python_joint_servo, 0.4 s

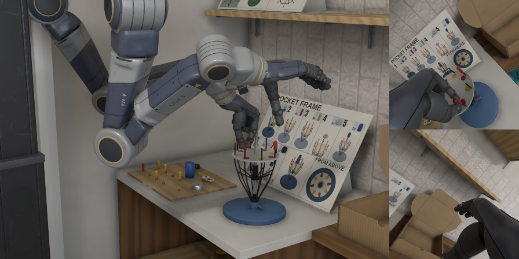R joints -74 15 135 137 45 -78 -46, 380 -360 377, 57 -9 -82, 81 -14 58, 96, tips 15 -12 123, 21 106 124, 4 106 125, -13 107 122, -28 104 102. L joints -14 37 -49 81 -4 -85 58, 478 -101 215, 0 0 -100, -100 5 0, 0, tips 15 -37 124, 17 -54 126, 6 -45 63, -10 -43 56, -22 -42 51. Torso joints 716. Base. Camera -487 -1110 597, 60 76 -24, 78 -62 0
right.servo_j([-1.286, 0.255, 2.359, 2.393, 0.785, -1.368, -0.802])
right.gripper.move(0.096)
right.move_thumb(0.015, -0.012, 0.123)
right.move_index(0.021, 0.106, 0.124)
right.move_middle(0.004, 0.106, 0.125)
right.move_ring(-0.013, 0.107, 0.122)
right.move_little(-0.028, 0.104, 0.102)
left.servo_j([-0.247, 0.642, -0.851, 1.406, -0.074, -1.491, 1.017])
left.gripper.move(0.000)
left.move_thumb(0.015, -0.037, 0.124)
left.move_index(0.017, -0.054, 0.126)
left.move_middle(0.006, -0.045, 0.063)
left.move_ring(-0.010, -0.043, 0.056)
left.move_little(-0.022, -0.042, 0.051)
torso.move(0.716)
base.move(0.000, 0.000, 0.000)

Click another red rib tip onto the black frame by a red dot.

right.servo_j([-1.286, 0.255, 2.359, 2.394, 0.786, -1.369, -0.801])
left.servo_j([-0.251, 0.653, -0.844, 1.416, -0.066, -1.513, 1.011])
left.gripper.move(0.004)
left.move_thumb(0.015, -0.032, 0.125)
left.move_index(0.017, -0.059, 0.126)
left.move_ring(-0.011, -0.042, 0.056)
left.move_little(-0.021, -0.042, 0.051)
